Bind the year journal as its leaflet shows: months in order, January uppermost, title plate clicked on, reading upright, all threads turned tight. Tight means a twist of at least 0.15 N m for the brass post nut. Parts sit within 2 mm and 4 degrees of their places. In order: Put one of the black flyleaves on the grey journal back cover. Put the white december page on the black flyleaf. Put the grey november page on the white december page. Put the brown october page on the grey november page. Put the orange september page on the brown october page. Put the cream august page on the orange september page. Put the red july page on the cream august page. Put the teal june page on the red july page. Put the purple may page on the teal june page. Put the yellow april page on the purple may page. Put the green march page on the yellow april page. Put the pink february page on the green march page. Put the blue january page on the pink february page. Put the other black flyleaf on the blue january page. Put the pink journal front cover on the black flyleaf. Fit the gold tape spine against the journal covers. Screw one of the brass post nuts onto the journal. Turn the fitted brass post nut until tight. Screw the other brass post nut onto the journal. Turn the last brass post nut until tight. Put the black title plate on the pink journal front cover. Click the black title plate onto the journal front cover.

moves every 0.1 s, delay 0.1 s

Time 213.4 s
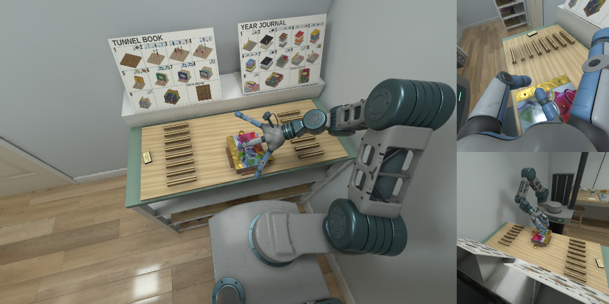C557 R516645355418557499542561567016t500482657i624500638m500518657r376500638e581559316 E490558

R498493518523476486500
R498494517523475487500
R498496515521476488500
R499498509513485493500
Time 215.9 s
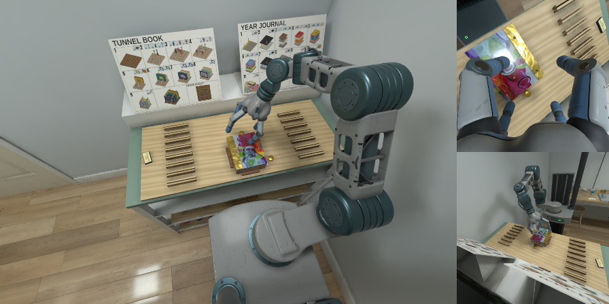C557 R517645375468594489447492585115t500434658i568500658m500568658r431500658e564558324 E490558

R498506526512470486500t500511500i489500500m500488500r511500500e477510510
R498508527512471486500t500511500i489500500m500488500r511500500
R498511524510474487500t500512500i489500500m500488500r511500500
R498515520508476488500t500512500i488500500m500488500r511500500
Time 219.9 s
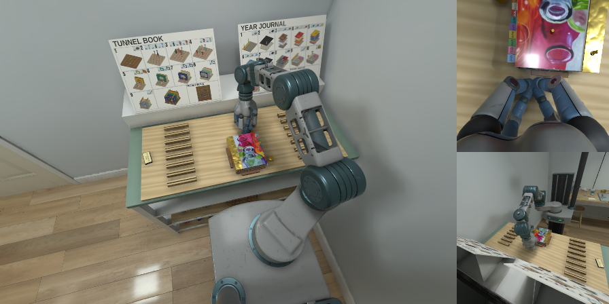C557 R523673393504594466412519543000t500492658i511500658m500510657r489500658e548583356 E490558

R515501505
R512501504
R506499502
R502496500
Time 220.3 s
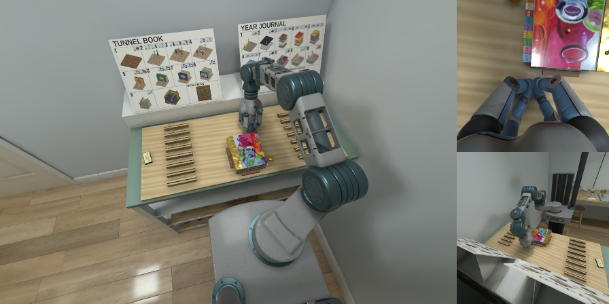C557 R528673395504594466412519543000t500492658i511500658m500510657r489500658e550584356 E490558

R499490499
R498484499
R499483500
R500486500
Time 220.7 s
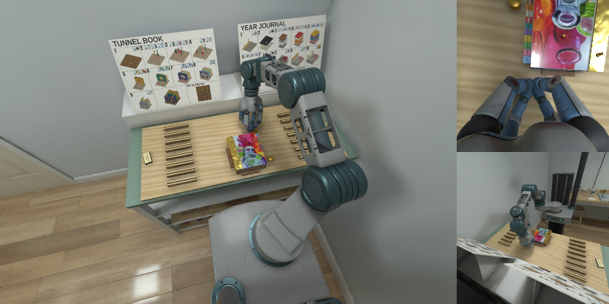C557 R528667395504594466412519543000t500492658i511500658m500510657r489500658e550580355 E490558

R500492500
hold
Rt500509496i488500494m500490495r512500494
Rt500505498i493500497m500495498r507500497
R500499500r506500497
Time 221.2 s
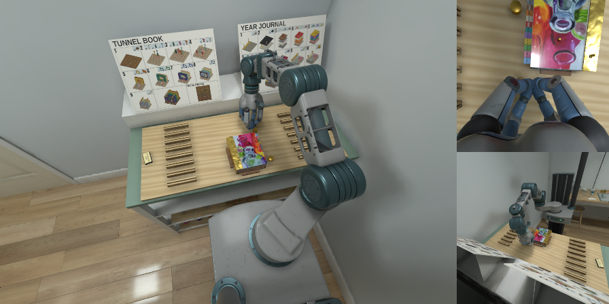C557 R528665395504594466412520543000t500492659i512500659m500510658r488500659e550579355 E490558

R500493503502503500500t500499499i499500498m500501499r501500498
R502489506505508500500t500487499i510500498m500511499r490500499
R508495504508513500500t500477501i517500499m500518500r483500499
R513505501511515500500t500482499i516500499m500517500r484500499
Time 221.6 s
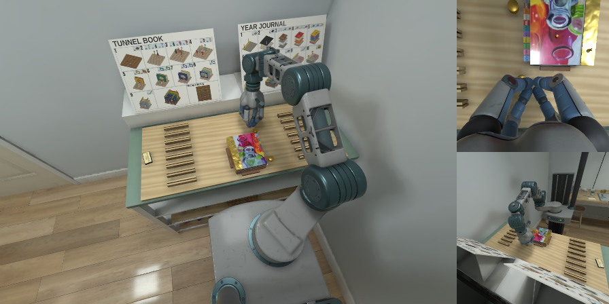C557 R529663396501596472417517554018t500481658i519500658m500518657r481500658e552576352 E490558

R514511498512517500500m500511500
R513512496513518499500i504500500e512493470
R509509496512518498500r499500500e507494473
R505505497511516497500
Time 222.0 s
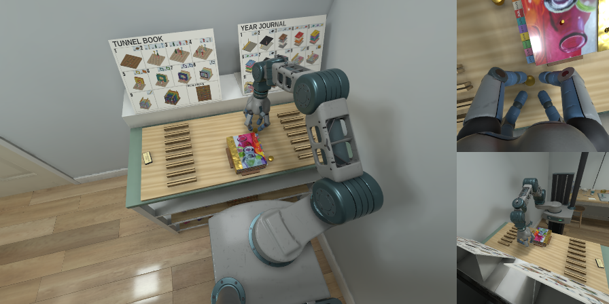C557 R534668396498599490434506575039t500471657i529500658m500529657r471500657e557574340 E490558

R501507499509513498500t500501500r501500500
R500510499506509498500
R501506499503505499500
hold
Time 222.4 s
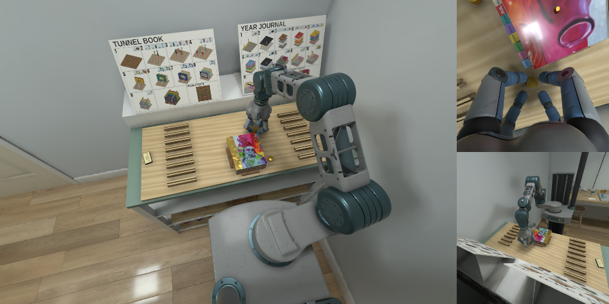C557 R535671395500600499446500584038t500472657i529500658m500529657r471500657e556572336 E490558

hold
R500500500
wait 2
R500494499500504500500
R500491499501508499500
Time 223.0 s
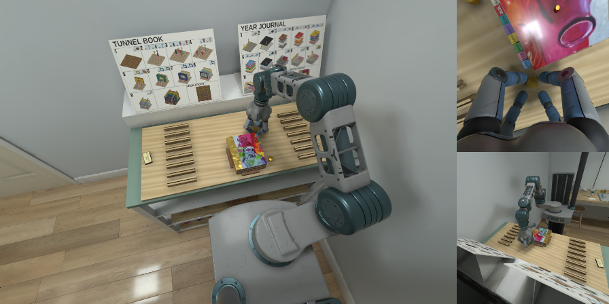C557 R535670395499600499448500585038t500472657i529500658m500529657r471500657e556572335 E490558

R500498499501511499500
R500507501500513500500
R500508501500509500500
hold
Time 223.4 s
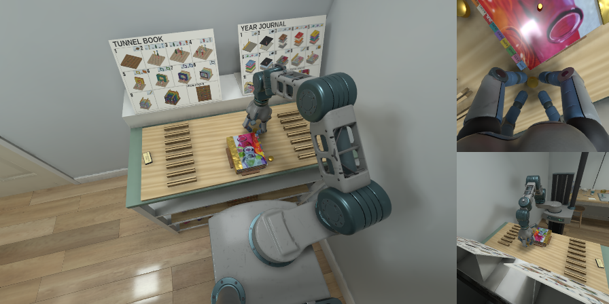C557 R535671395500600500462500593038t500472657i529500658m500529657r471500657e556572335 E490558

hold
hold
hold
R496493500496494502500t500511500i488500500m500488500r511500500
R490487500493487504500
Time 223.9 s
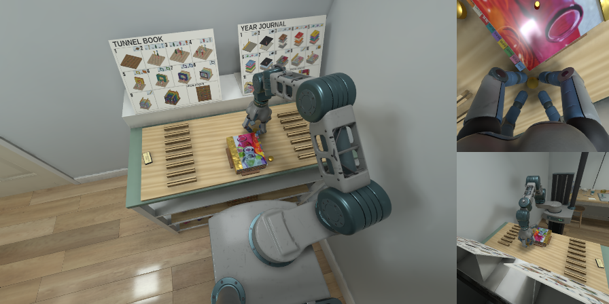C557 R534671395500600500461500592038t500472657i529500658m500529657r472500657e556572336 E490558

R486489502491483504500t500508500i491500500m500491500r508500500
R484495502489481504500t500503499i493500498m500494498r506500498
R485500503490483504500t500502500i497500500m500497500r503500500
R489504503492488503500t500503499i495500498m500495498r504500498
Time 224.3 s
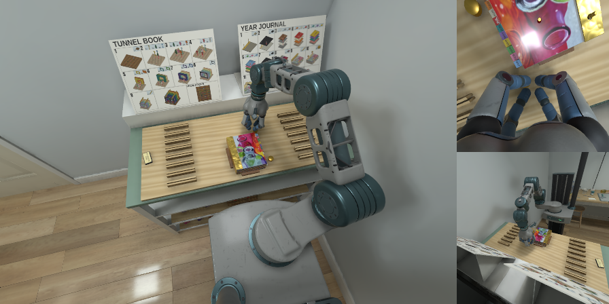C557 R528667396496599485439509579017t500482657i517500657m500518657r482500657e555575345 E490558

R494509502496493502500t500505498i492500496m500492497r507500497
R498514501t500501500i498500500m500499500r501500500e499511505
R500513500500500500500t500502499i496500498m500496498r504500499e500511501
R500510499t500498501i502500501m500502501r497500501e499506501
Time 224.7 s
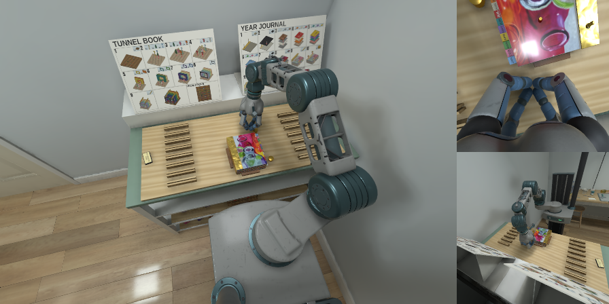C557 R526671396495598480432512573009t500485656i513500656m500513656r486500655e554579348 E490558

Rt500498501i504500502m500503502r497500502
R500502500i504500502r497500502
Rt500499501
hold
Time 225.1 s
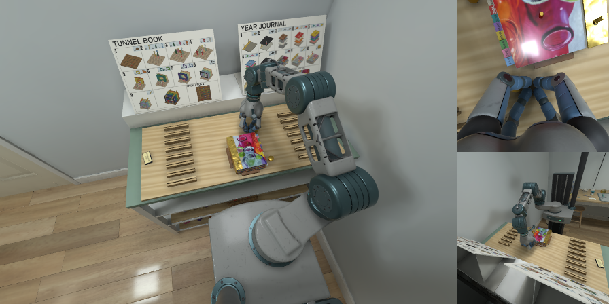C557 R526673396495598480432512573013t500483657i516500657m500516658r484500657e553580349 E490558

R501500500m500501500
R504499500
R508499499
R510500499
R510500499
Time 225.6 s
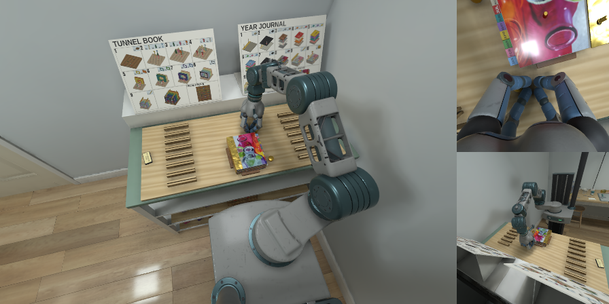C557 R528673396495598480433512573014t500483657i516500657m500516657r484500657e555579348 E490558

R505498500
R500495500
R498490500
R498485500
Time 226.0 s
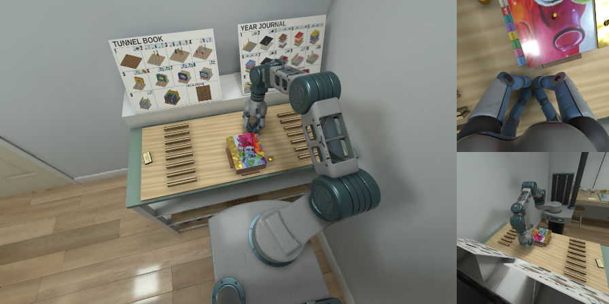C557 R530671396495598480433512573014t500483657i516500657m500516657r484500657e556578347 E490558

R499483500
R499486500
R500492500
R500497500
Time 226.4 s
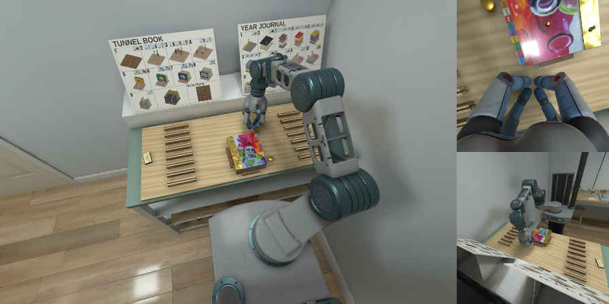C557 R530665396495598480433512573014t500483657i516500657m500516657r484500657e556575346 E490558

hold
hold
R502492502502503499500t500488500i513500500m500512500r488500500
R506487504504507499500
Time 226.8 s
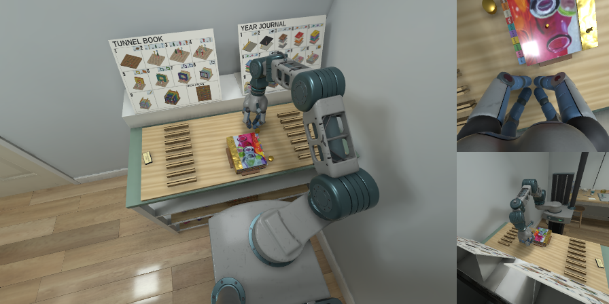C557 R530664396496598481434511574017t500482658i518500657m500518658r482500657e556574345 E490558

R512494506506511498500i511500500
R516507506508515497500
R514514499509516496500e504500480
R510514492508514496500
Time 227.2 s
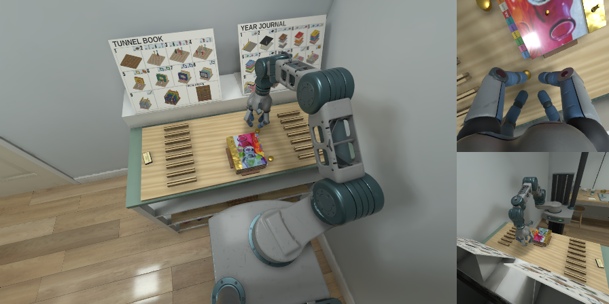C557 R535665398497600492450505587037t500472658i528500657m500528658r472500657e558573339 E490558

R506515489507512497500
R503516493505509497500
R501510496
R500503499501501499500
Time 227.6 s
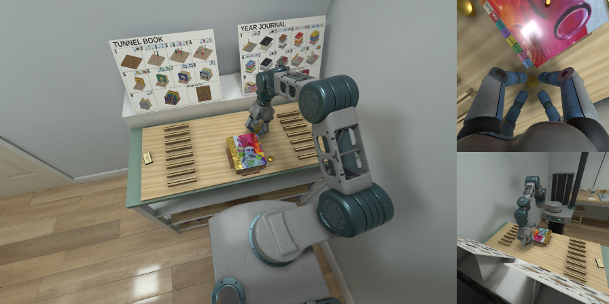C557 R537671395500600499462501593038t500471658i528500658m500528658r472500657e558573335 E490558

hold
hold
R500503499
R500507499500500501500
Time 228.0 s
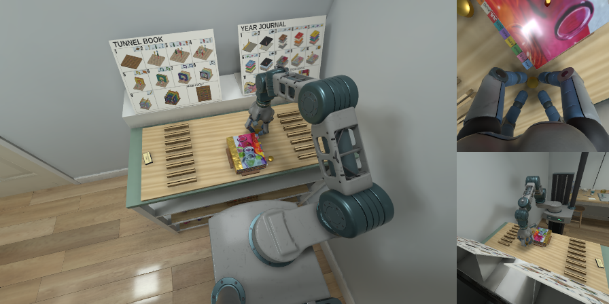C557 R537672395501600500462500593038t500471658i528500658m500528658r472500657e557573334 E490558

R500507499
R500505500
R500504500
R500503500
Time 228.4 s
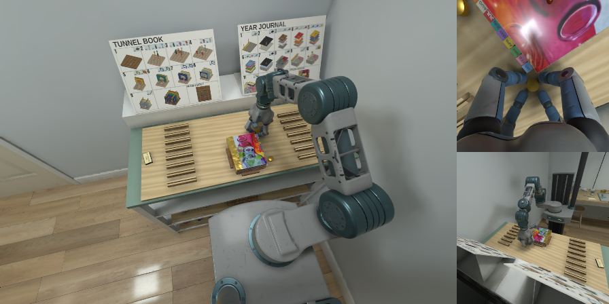C557 R537674395500600500462500593038t500471658i528500658m500528658r472500657e557574335 E490558

hold
hold
Rt500505500i495500500m500495500r505500500
hold
Rt500505500i495500500m500495500
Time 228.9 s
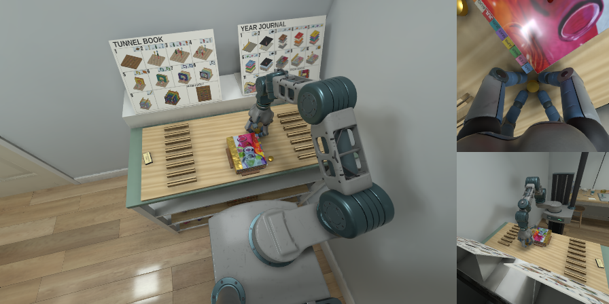C557 R537674395500600500462500593032t500474658i526500658m500526658r475500657e557574335 E490558

Rt500505500i495500500m500495500r505500500
Rt500505500i495500500m500494500r505500500
Rt500505500i495500500r505500500
Rt500506500i495500500m500493499r505500500
